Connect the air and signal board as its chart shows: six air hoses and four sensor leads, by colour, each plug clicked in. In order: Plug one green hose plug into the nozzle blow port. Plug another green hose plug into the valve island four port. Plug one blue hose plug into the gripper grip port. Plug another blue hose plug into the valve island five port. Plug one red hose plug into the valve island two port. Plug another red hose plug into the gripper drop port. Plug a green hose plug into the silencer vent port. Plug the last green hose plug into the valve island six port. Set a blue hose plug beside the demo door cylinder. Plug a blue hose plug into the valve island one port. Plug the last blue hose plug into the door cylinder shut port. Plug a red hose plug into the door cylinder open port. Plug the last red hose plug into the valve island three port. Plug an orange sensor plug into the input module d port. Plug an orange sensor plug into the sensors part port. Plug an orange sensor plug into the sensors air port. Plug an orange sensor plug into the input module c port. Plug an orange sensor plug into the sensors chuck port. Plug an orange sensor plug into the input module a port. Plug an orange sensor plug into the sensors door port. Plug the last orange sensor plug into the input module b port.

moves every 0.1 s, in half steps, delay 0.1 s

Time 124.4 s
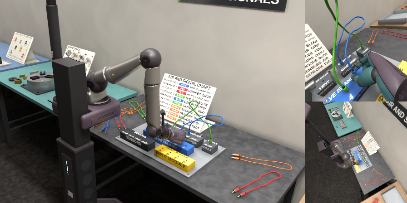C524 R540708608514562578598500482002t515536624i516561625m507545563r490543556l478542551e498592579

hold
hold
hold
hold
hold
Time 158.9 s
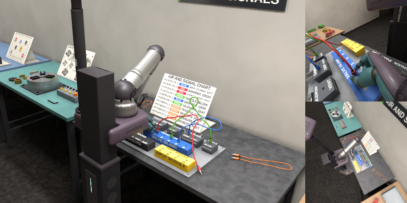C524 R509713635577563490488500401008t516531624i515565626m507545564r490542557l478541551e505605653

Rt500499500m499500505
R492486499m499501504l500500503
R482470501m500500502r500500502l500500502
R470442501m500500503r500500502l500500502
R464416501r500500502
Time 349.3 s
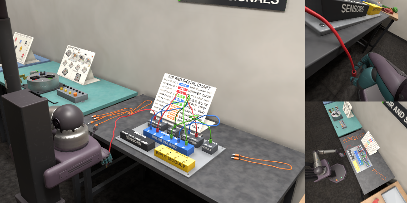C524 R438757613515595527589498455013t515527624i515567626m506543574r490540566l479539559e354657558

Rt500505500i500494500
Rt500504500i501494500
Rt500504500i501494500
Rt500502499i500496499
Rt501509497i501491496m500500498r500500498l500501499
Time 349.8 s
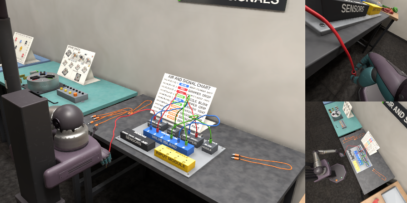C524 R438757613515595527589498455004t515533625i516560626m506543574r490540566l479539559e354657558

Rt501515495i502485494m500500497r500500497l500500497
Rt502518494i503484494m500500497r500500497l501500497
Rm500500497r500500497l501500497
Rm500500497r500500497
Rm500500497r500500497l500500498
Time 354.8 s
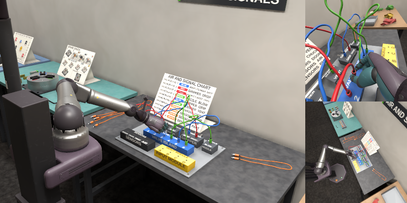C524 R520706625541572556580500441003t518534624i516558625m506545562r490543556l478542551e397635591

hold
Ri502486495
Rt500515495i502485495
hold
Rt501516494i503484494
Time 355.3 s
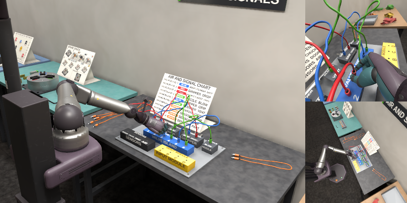C524 R520708625541572556580500441003t518534624i516559625m506545562r490543556l478542551e397636591

R501498494
R502500490t501517494i503483493
R502502488
R502506488
R501508492
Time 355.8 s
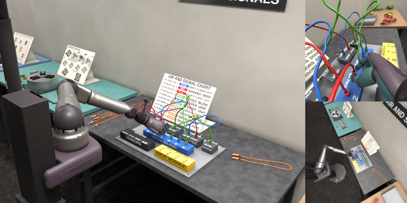C524 R520708624541572556580500441002t517534624i516558625m506545562r490543556l478542551e397635591

R501510494
R499510496
R500512498
R500510498
hold
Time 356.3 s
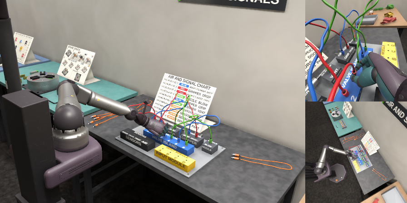C524 R520710624541572556580500441002t517534624i516558625m506545562r490543556l478542551e398637591

Rt500519493i503482493
Rt500521492i504480492
Rt500523491i504478491
Ri503478490
Ri501477490
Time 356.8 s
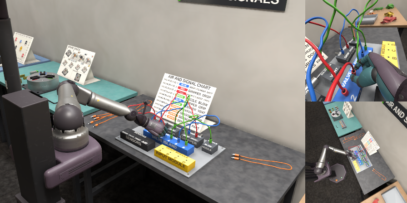C524 R520711624541572556581500441002t517534624i519558626m506545562r490543556l478542551e398637591

hold
hold
R502502500
R503504504t503530486i506470485m500500501
R503510504t503532485i507468483
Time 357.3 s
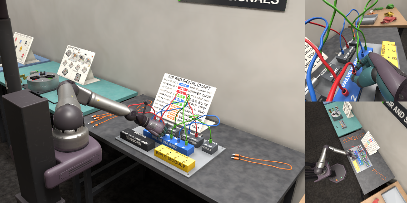C524 R520711624541572556581500441002t516535624i516558625m506545562r490543556l478542551e398637591

R500516502t503532484
R498520500i507468482
R496524501
R494524501
R494528501
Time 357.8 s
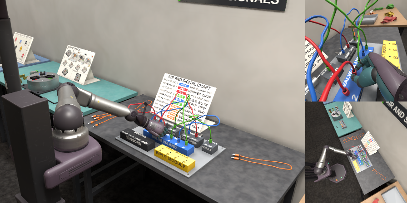C524 R520712625542571556580500441001t517536623i516559625m507545563r490543556l478542551e397640591

R494530503
R494532503
hold
hold
R498518500
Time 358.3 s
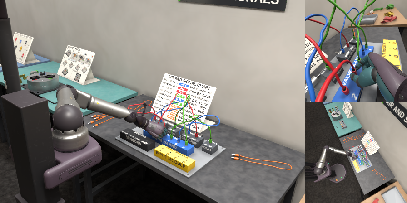C524 R520714625542571557580499441000t520537623i516559625m507545563r490543556l478542551e397643591

R500512500
hold
R500512498
hold
hold
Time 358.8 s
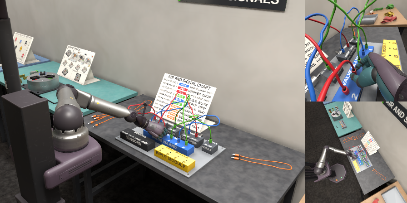C524 R520713625542571556580500441000t520537623i516560625m507545563r490543556l478542551e397642591

hold
R498510502
R496508503t500529486i507467483
R497508505
R496506503
hold
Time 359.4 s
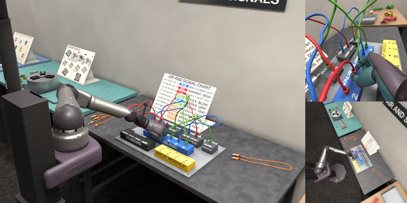C524 R520713625542571556580500440000t519537623i516560625m507545563r490543556l478542551e397642591

hold
R497506505
Re495514497
hold
R495508505
R496508503
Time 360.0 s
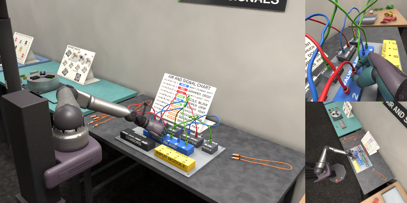C524 R520713625542572556580500440000t518537623i516560625m507545563r490543556l478542551e396643590

R496508503
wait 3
R498510502
R498512500
R498514500
R498516500
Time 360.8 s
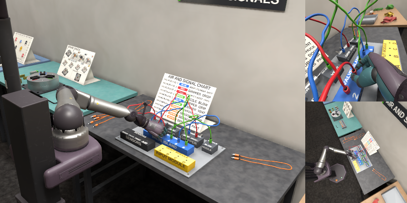C524 R519713625542572556580499441000t518537623i516560625m507545563r490543556l478542551e396644590

hold
Rt503528486
hold
hold
R500500500500500500500
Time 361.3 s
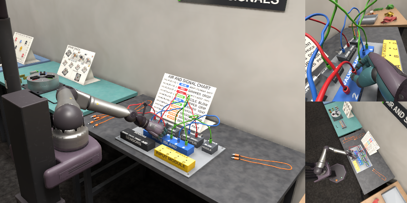C524 R520713625542571556580499441000t519537623i516560625m507545563r490543556l478542551e396644590

hold
R500500500
hold
R500498498500500500500
hold
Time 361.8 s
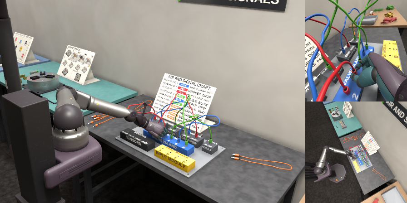C524 R520713625542571556580499441001t519537623i516560625m507545563r490543556l478542551e396644590

hold
hold
hold
R500498498
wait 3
Rt502518493i504479492
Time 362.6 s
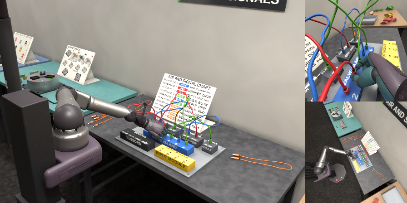C524 R520713625542572555580498441001t518537623i516560625m507545563r490543556l478542551e395644590

Rt500503499i500496499
Rt500498500i499502500
Rt500497500i499503500
R501500496t499494500i499505499m500500502r500499501l500499501
Rt498493501i499505500m500501504r500500503
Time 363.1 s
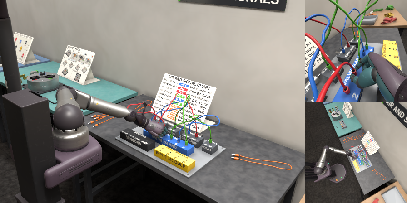C524 R519713625542572556580499441005t518533623i516563626m507545563r490543556l478542551e395644590

Rt497495501i499503500m500500505r500499505l501498505
Ri500501500m500498507r500497505l501499503
R500494498m500499506r500498505l501499505
R498486502501500504500m500500502r500499504l500499504
R497480505m500500502r500500502l500499504
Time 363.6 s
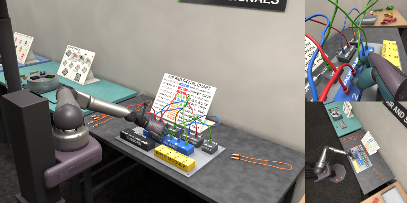C524 R520713625542572556580499441013t515527624i515567625m507544572r490540563l479540556e396644590

R498484502r500500502
hold
Rm499500502
Rr500500501
Rm500500501
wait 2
R499498496
R499498494
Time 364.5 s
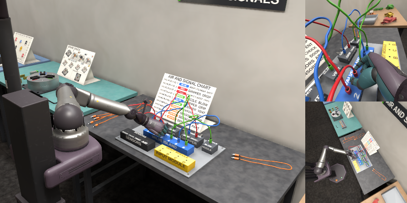C524 R519710626541572556580500441013t515527624i515567625m507543574r490540566l478539559e396641591

hold
hold
hold
R500484498
R500472498
R500472498
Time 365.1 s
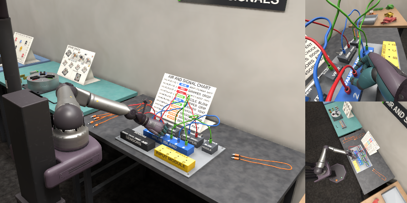C524 R519710626541572556580500441013t515527624i515567625m507543574r490540566l478539559e396640591

hold
hold
hold
Rt499505500i500495500
hold
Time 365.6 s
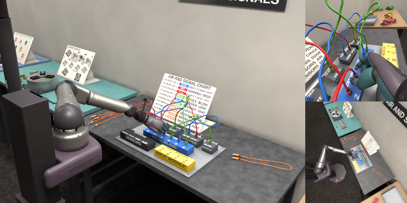C524 R519707626541572556580500441013t515527624i515567625m507543574r490540566l478539559e395637591

Rt500504500i500495500
Rt500504500i500495500
Rt500504500i500495500
Rt500504500i501494500
Rt500504500i501494500
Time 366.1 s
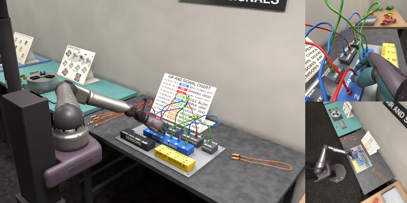C524 R519707626541572556580500441001t515535624i516558626m507543574r490540566l478539559e395637591

Rt500504500i500497500
Rt500504500i500500499
Rt500505500
Rt500505500
Rt500502499i500497499
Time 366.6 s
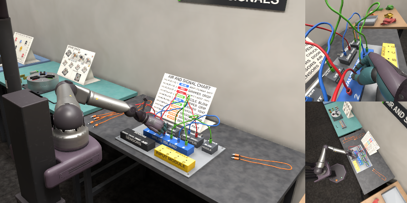C524 R519707626541572556580500441000t515539625i516558626m506543574r490540566l478539559e395637591

Rt501509497i502488497m500500498r500500499l501500499
Rt502513495i503484495m500500497r500500497l501501497
Rt501511496i502487496m500500497
Rt501512496m500500497r500500497l501500497
Rt501513496i502487496m500500497r500500497l501500498
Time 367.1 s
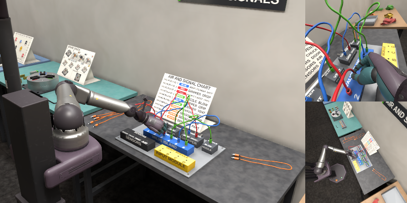C524 R519707626541572556580500441000t515539625i516556626m507543571r490540563l479540557e395637591

Rt501513495i502487495m500500497l500500498
Rt501514495i502486495m500500497r500500497l500500498
Rt501515495m500500497l500500498
Rt501516495i502486495m500500497r500501497l500501498
Rt501516494i502485494m500500497l500501498
Rt502517494i503484494r500501498
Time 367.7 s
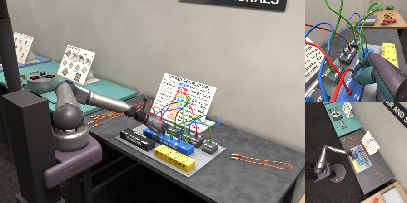C524 R519707626541572556580500441000t515539625i516556626m507544566r490540559l479540553e395637591

R503498495m500501498r500501498l500501499
R503500493i503483494
R503506493t502518493i503483493r499501499l500501499
R501510496t501519493r499502499
R501514496t501520492i502481492
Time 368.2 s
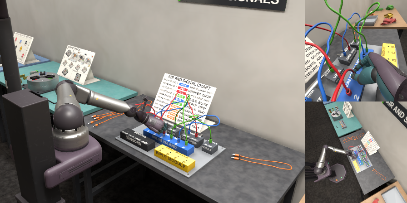C524 R519707625541572556580500441000t516539625i518555626m507545563r490542556l478542551e396637591

R500516498t501522491i502479491
R500520498500500500500t501524490i503477490
R498524498t503526489i505476489
R498526498
R497526496
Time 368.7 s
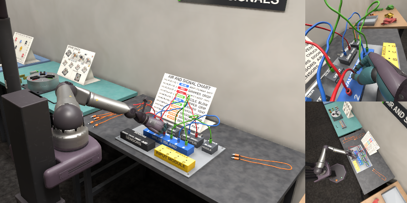C524 R519708626542571557581500441000t515539625i516555626m507545563r489543556l478542551e396639591

R499526494
R501524494
R505524493
R507518495
R505516493
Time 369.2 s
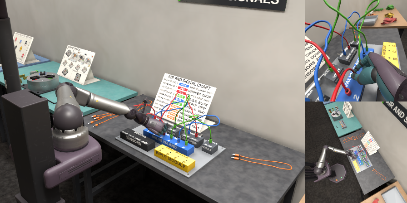C524 R520709625542571557581499441000t515539625i516555626m507545563r489543556l478542551e396640591

R503512493
R499504496
R498500498
R498500498
hold
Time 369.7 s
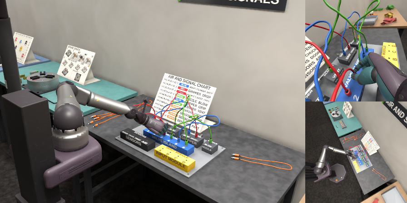C524 R520709625542571556580500441000t515539625i516555626m507545563r489543556l478542551e396638591

hold
R500498498500500500500
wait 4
Rt502519492i504482492m500500501r500499501l500499501
Rt501504497i501496497m500499505r500498505l501498503
Rt499491499i497508499m500499510r500499506l501498507
Rt498487500i493513500r500498508l501498507
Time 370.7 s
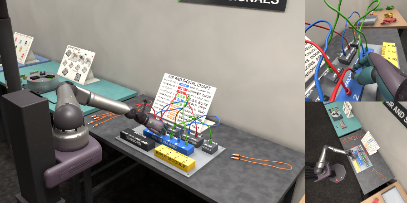C524 R519709625541572556580500441000t517539624i523554625m507544565r490542557l478541552e396638591

Rt500487501i496512501m499500506
Rt500494501i498506501
Rt500499500i499501500m500500501r500500502l500500501
R499498496r500500501
R494486489
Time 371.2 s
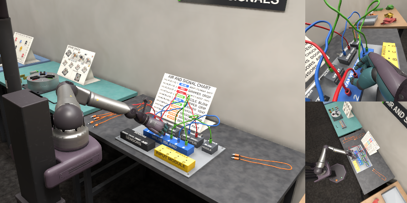C524 R520708625542572556580500441014t515526625i515567626m506543574r490540566l479539559e396638591

R489468481
R482436474
R481404470
R484378476
R491364483
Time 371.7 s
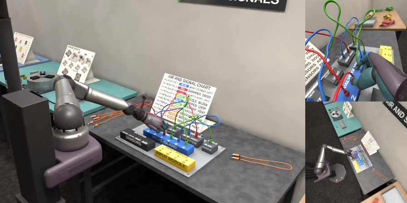C524 R517700622542572556580500441013t515527624i515567625m506543574r490540566l478539559e394628590

R497360490500500502500
R499358494
R500374488498500512500
R499398480498498525500
R499434470498498537500e544392469
